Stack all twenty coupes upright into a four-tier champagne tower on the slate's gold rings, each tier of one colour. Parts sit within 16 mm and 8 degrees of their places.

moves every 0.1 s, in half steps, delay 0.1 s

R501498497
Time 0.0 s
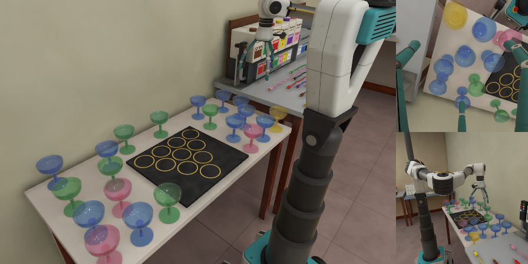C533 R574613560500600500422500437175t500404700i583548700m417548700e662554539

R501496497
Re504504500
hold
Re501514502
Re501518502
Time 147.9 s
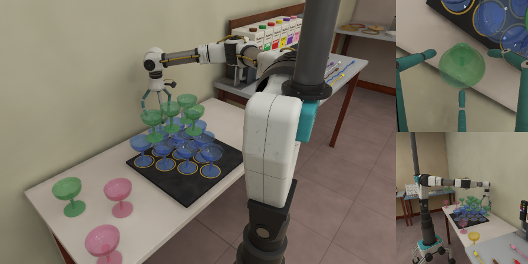C533 R453664540500600500437500422114t500436699i555532699m445531700e539575509

R501498497t500504500i497498500m502499500
R501500497t500509500i493496500m507496500
R501502497t500513500i489494500m510494500
Rt500513500i489494500m510494500
R502498496t500506500i490494500m510494500
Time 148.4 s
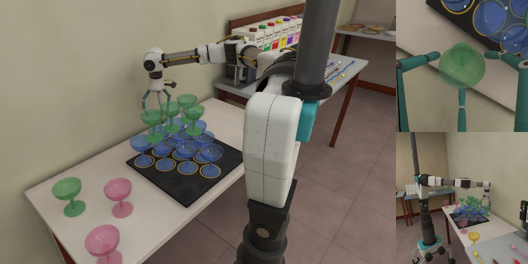C533 R453665540500600500437500422095t500447699i546527699m453527700e539575509

R502492496t500505500i494496500m506497500
R502472496t500505500i494496500m506497500
R501446497t500506500
R501410497500498500500
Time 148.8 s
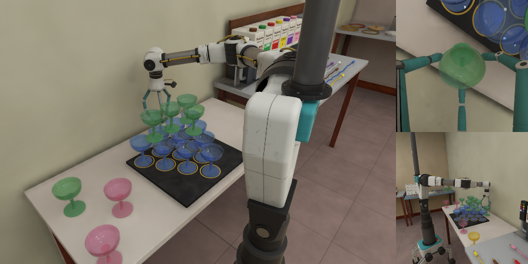C533 R453663540500600500437500422085t500452699i542525700m458524700e539575509

R501384497500496500500i494496499m505497499
R502366496500492500500e500450504
R502360496500490500500e501446502
R501356497500488500500e494446499
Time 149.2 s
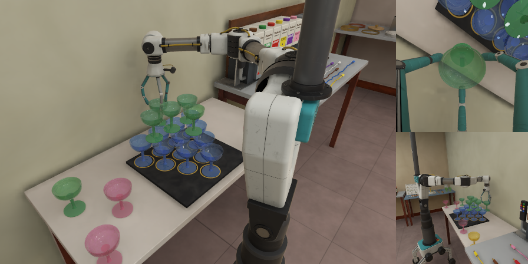C533 R453644540500600500439500420085t500452699i542525700m458524699e541569510

R501356497500488500500e486450497
R500356496500488500500e482452495
R503360493502488499500e486450492
R506368484502488499500e488452493
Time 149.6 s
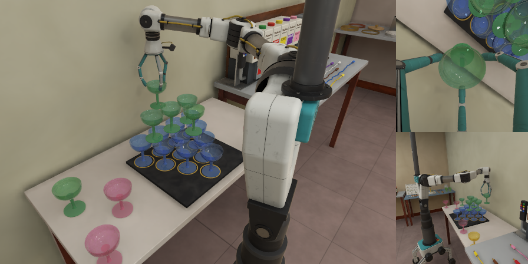C533 R453620540499600500445499416085t500452699i542525699m458524699e540559510

R514382470500488500500e500458496
R525408446499486498500e519472500
R536434423499486498500e539482506
R546456397499486498500e556492510
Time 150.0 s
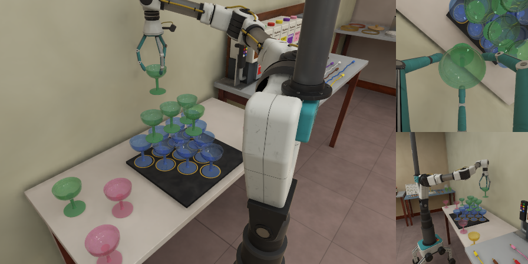C533 R455601535500600500452500412085t500452699i542525699m458524699e541552509

R552470381500486500500e561496511
R557480374500486500500
R559484370499486498500
R559484370499486498500
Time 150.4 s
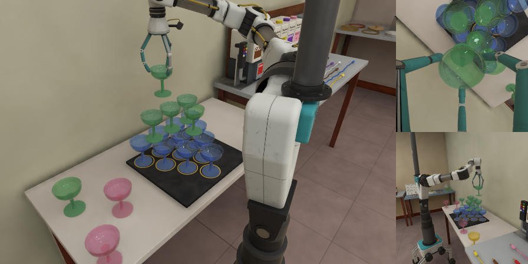C533 R464597515499600501460501409085t500452699i542525699m458524699e551550511

R558484371497486499500
R554488376497486499500
R552496384497488499500
R542518402499488498500
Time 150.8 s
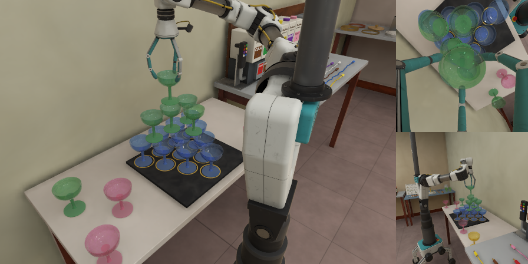C533 R472595496499600501466500406085t500452699i542525699m458524699e559550512

R533544425499490498500e525510503
R519578452499490498500
R510604475497490499500
R504618488497490499500
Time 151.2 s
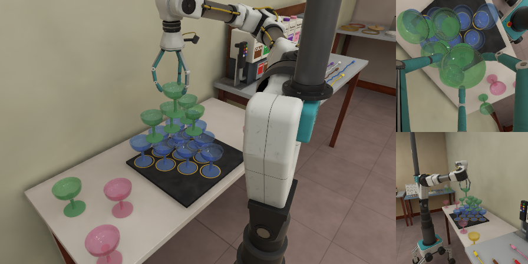C533 R479604482500600501473501404085t500452699i542525699m458524699e562552512

R503618493498492501500
R502598496500494500500
R502574496i495495500m504496500
R501540497
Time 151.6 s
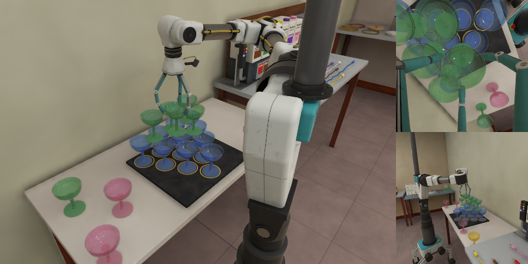C533 R479624481500600500478500402085t500452699i542525699m458524699e564559513

hold
R501500497
hold
hold
R501510497
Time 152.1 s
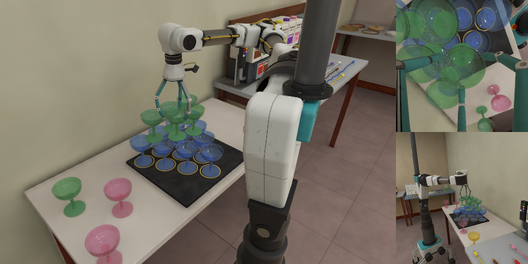C533 R479628481500600500478500402085t500452699i542525700m457524700e564561513

R501520497
R502528496
R501526497
hold
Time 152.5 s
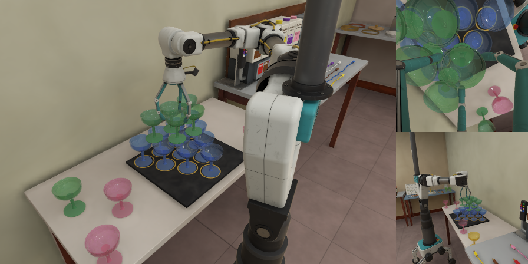C533 R479631481500600500478500402085t500452699i542525700m457524700e565563513

R501506497e507498500
hold
hold
hold
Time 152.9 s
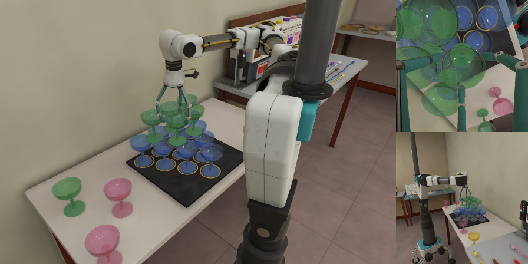C533 R479633481500600500478500402085t500452699i542525700m457524700e565563513

R501500497t500504500i496497500m504498500
Rt500501500i499499500m501499500
Rt500499500i501500500m499500500
Rt500499500i501501500m499501500
R501494497t500498500i502501500m498501500
R501490497t500497500i502501500m497501500
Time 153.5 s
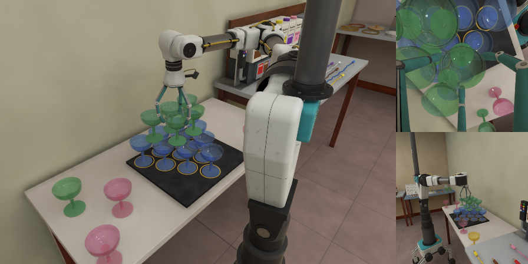C533 R479634481500600500478500402087t500450700i543525700m457525700e565563513

R500474496t500494500i505503500m495503500
R497460495i504502500
R478450488
R458450479
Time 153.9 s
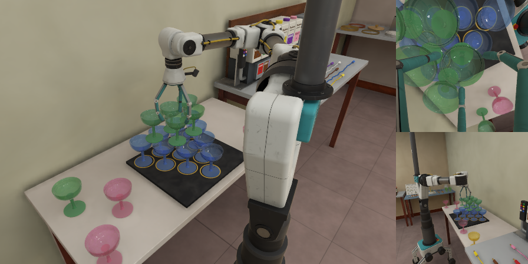C533 R479630481500600500478500402097t500445700i548528700m452527700e564562513

R425462467
R399474457e396484490
R381488450e379488482
R376498446e373490472
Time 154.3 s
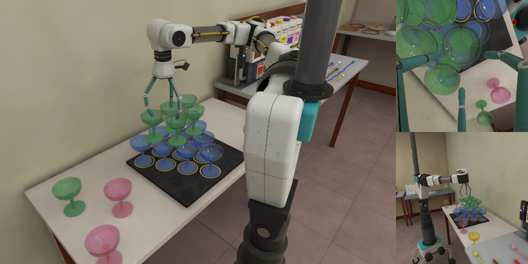C533 R468624477500600500478500402099t500444700i548528700m452528700e552559512

R375506445
R376512446
R376516446
R376518446
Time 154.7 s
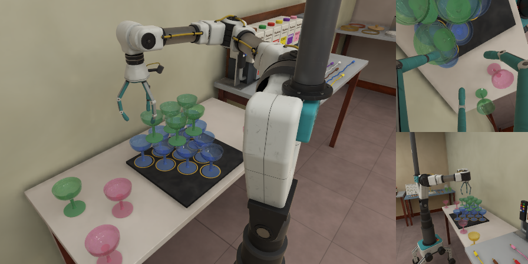C533 R446624468501600500478500402099t500444700i548528700m452528700e528558506

R376518446
R376520446e391508429
R377526448e397510423
R380534449e402514417
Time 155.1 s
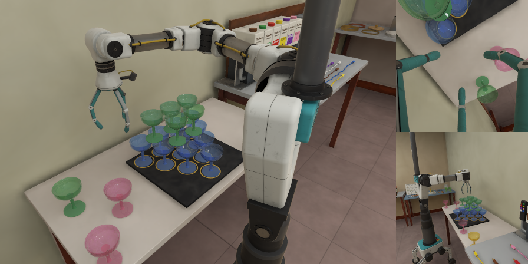C533 R424628459501600500478500402099t500444700i548528700m452528700e508560495

R386546451
R396560455
R413576463
R434588471
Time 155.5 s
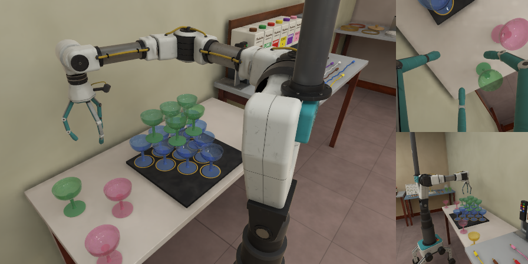C533 R403636451501600500478500402099t500444700i548528700m452528700e491563479

R459582481
R481566488
R495540496
hold
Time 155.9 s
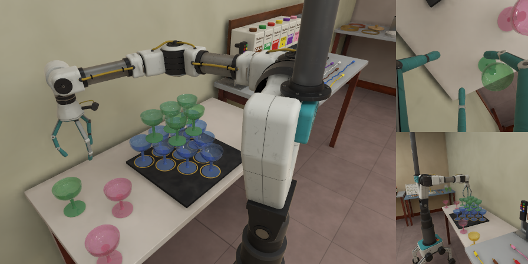C533 R394649448501600500478500402099t500444700i548528700m452528700e483571470

hold
hold
hold
B499504500
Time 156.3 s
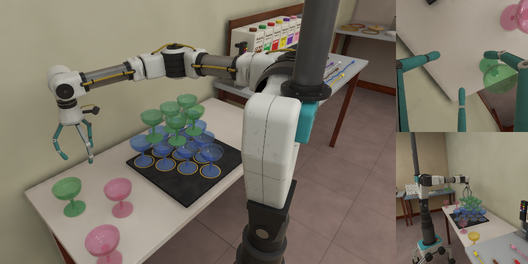C533 R394653448500600500478500402099t500444700i548528700m452528700e484572470

B495516500
B491531500
B487545500
B485552500
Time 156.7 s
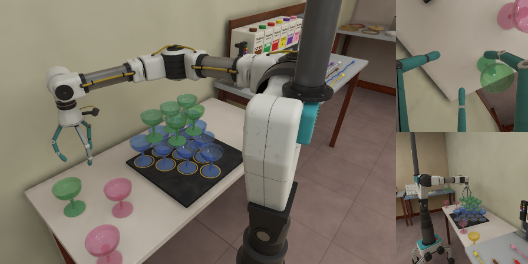C533 R394653444500600499478499402099t500444700i548528700m452528700e482572463

B485551500
B487542500
B491527500
R507498515498500501500 B496510501
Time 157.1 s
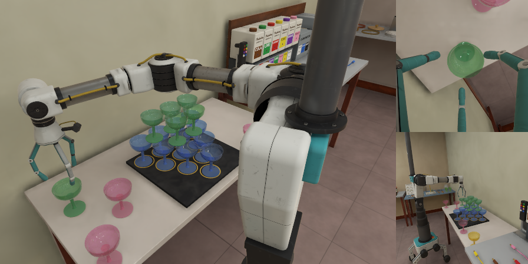C533 R388652418501600501478501402099t500444700i548528700m452528700e477572441

hold
hold
R507498507
hold
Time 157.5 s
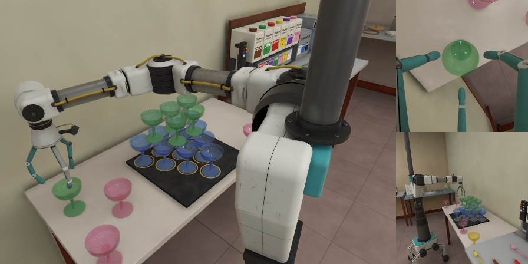C533 R388653418500600500478500402099t500444700i548528700m452528700e479572441

hold
hold
hold
hold
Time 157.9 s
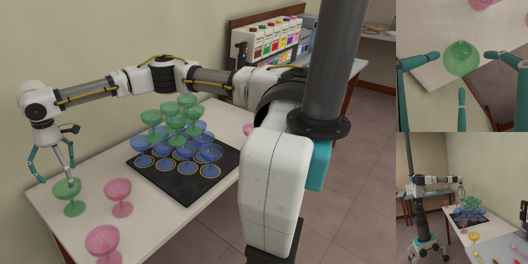C533 R388653417500600500479500402099t500444700i548528700m452528700e478572439

hold
hold
R504510502t500494500i505503500m495503500 B500500500
R505522504t500492500i507504500m493504500
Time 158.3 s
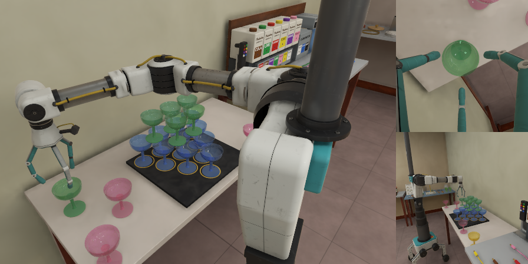C533 R388653417500600500479500402099t500444700i548528700m452528700e478572439

R506540506
R504548502
R503550501
R502542499
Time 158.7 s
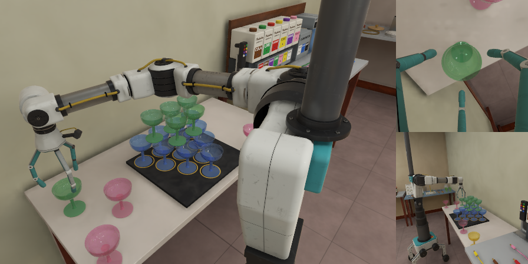C533 R389658418500600500479500402114t500437700i555531700m445531700e478576439

R501526497
R502512496
hold
hold
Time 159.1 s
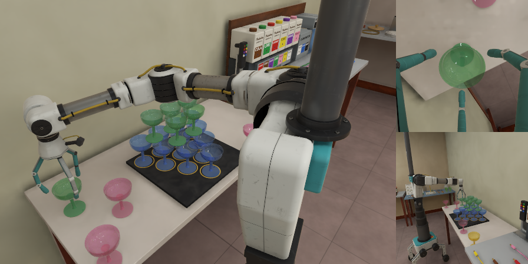C533 R389664418500600500479500402114t500437700i555532700m445532700e478579438

R501498497t500503500i498499500m502499500
R501500497t500508500i494496500m507496500
R501502497t500512500i490494500m510494500
Rt500512500i490494500m510494500
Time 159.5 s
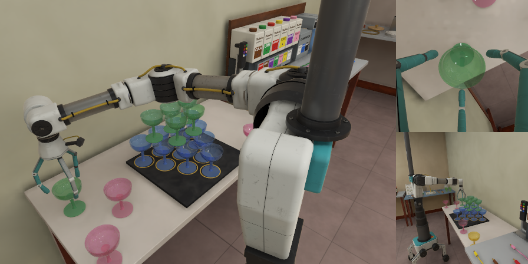C533 R389665418500600500479500402104t500442700i551529700m449529700e478579439

Rt500511500i490494500m510494500
R501492497t500504500i496498500m505498500
R501472497t500505499i493496499m507496499
R501446497
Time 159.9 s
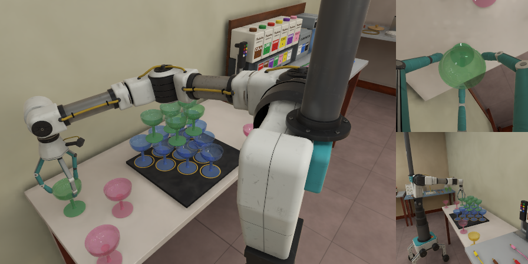C533 R389665418500600500479500402086t500452700i543525700m457525700e478579438

R503410498t500506499i492495499m508495499e500450512
R507384500
R521368508
R536366515
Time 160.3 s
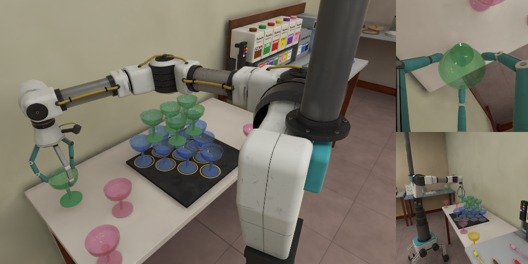C533 R389650418500600500479500402085t500452699i543524700m458524699e478572441

R562380527
R583396537e563452573
R603420546e586462587
R615436550e596470588
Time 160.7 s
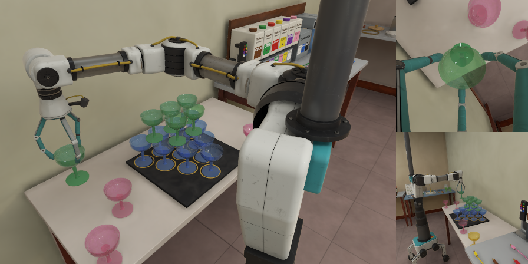C533 R398632423500600500479500402085t500452699i543524700m458524699e486563451

R624450549e600482583
R626454545e609484578
R628456542e608486569
R631456538e613486563
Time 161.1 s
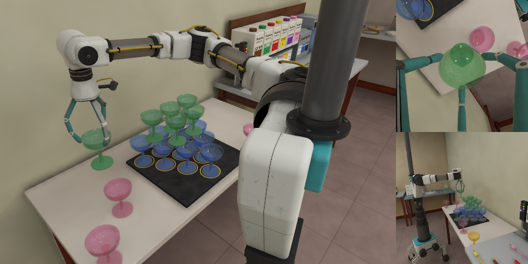C533 R421622433499600500479500402085t500452699i543524700m458524699e504558466

R631456535e616490556
R632456532e618486548
R631456531
R631456531
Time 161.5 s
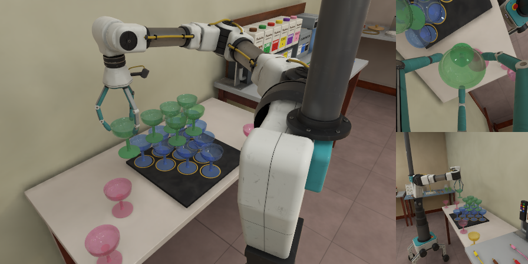C533 R444615439499600500479500402085t500452699i543524700m458524699e524556476

R631458531
R630458533
R628456537
R628456544
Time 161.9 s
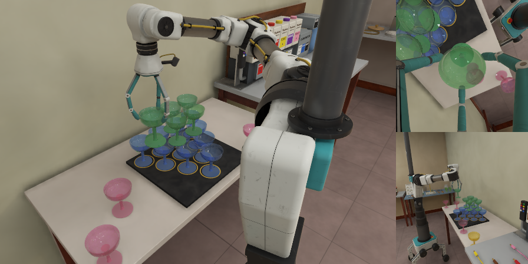C533 R466608445499600500479500402085t500452699i543524700m458524699e546554481

R624456554
R618456562
R609462575
R597472585
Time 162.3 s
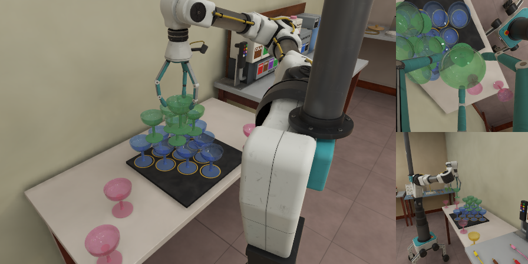C533 R488601455499600500479500402085t500452699i543524700m458524699e569555482

R579496590
R561524585
R541558569
R527586549
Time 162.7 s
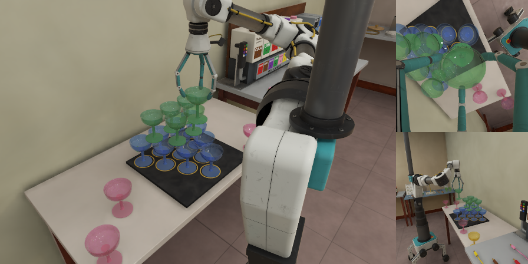C533 R501601471500600499479499402085t500452699i543524700m458524699e586558478

R514606526
R506612510
R502598499
R501576497
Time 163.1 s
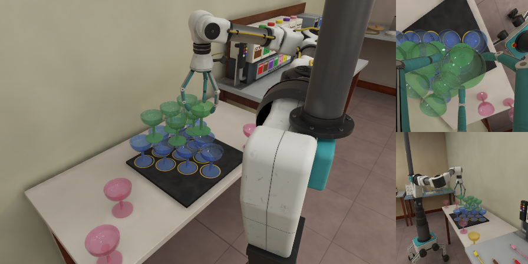C533 R504620476500600499479500402085t500452699i543524700m458524699e593562476

R501542497
hold
R500500496
hold
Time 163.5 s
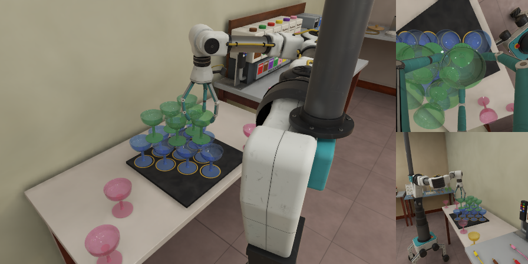C533 R504628476500600500479500402085t500452699i543524700m458524699e595563475

hold
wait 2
R502508496
R502520496
R502528496
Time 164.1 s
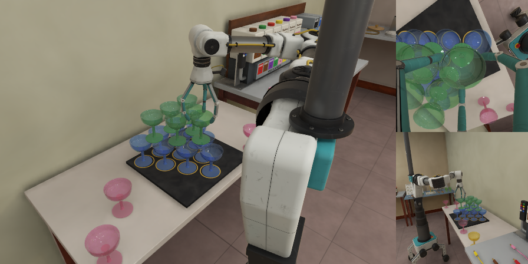C533 R504629476500600500479500402085t500452699i543524700m458524699e595563475

R501526497
R501516497
R501506497
hold
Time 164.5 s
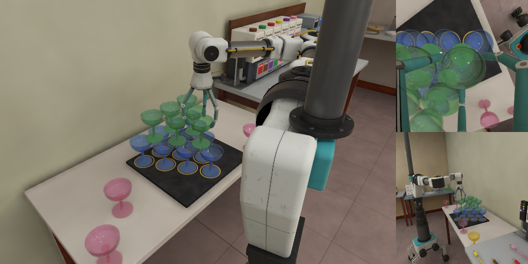C533 R504633476500600500479500402085t500452699i543524700m458524699e595563475

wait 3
R501498497t500503500i496498500m503497500
Rt500501500i500500501m500500501
Rt500499500i501500500m499501500
Rt500498500i502501500m499501500
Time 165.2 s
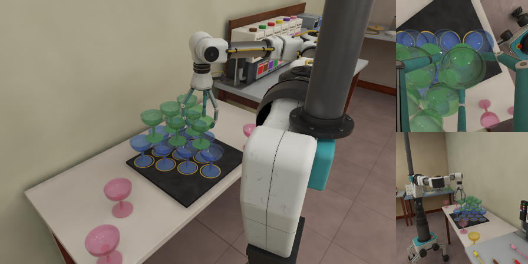C533 R504634476500600500479500402086t500452699i543525700m457524700e595563475

R501496497t500497500m498501500
R501490497t500497500i502501500m498501500
R500474496t500494500i504502500m496503500
R498454494
R487438487
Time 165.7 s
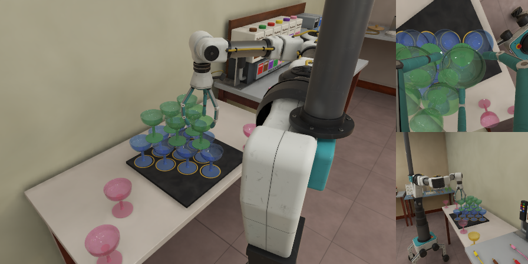C533 R504632476500600500479500402093t500447699i546526700m454526700e595563475

R472430478
R445440462
R422460448i500501500
R403488434
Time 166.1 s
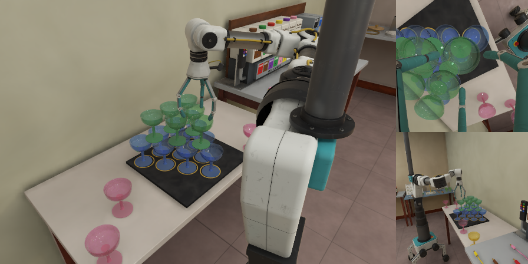C533 R499622473500600500479500402098t500444699i548527700m452528700e590562477

R392508427e386488525
R390526423e381486519
R388534424
R391540425
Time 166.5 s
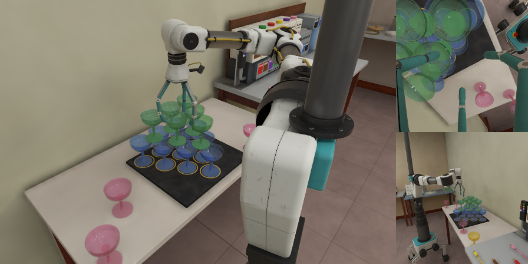C533 R481622462501600500479500402099t500444699i548528700m452528700e569561482

R391542425
R391542425
R392544424
R391544425
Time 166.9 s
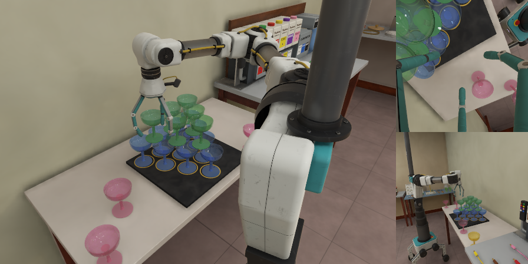C533 R462630449501600500479500402099t500444699i548528700m452528700e546562482

R392544424e386518470
R391544425e385518461
R391542425e388520455
R391544425e388524448
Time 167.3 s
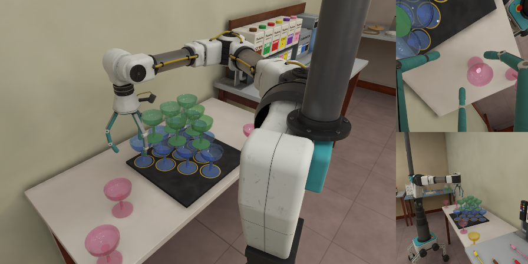C533 R443638437501600500479500402099t500444699i548528700m452528700e524565477

R392546427e391526441
R396544429
R406542434
R423538447
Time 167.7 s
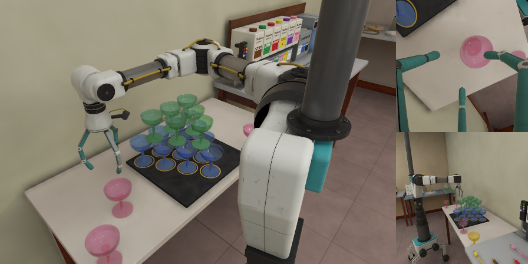C533 R426645426501600500479500402099t500444699i548528700m452528700e504569466

R444532460
R469522477
hold
hold
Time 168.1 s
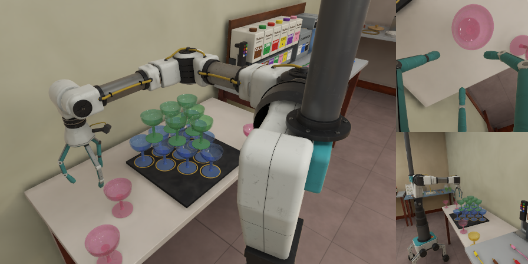C533 R412652417501600500479500402099t500444699i548528700m452528700e494573458

hold
B499500500
B492495500
B479488501
